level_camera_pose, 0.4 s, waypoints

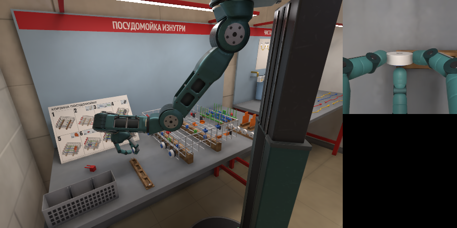R -212 444 707, 28 94 20, 4 20 -98, 24, tips 0 -27 152, 23 13 152, -7 4 146. Base. Camera 505, -1 34 94, 100 4 0
R447611427528594520504520402024t500500500i500500500m500500500 B500500500

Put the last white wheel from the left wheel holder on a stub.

R447607468519592534502534406009t500514495i483490492
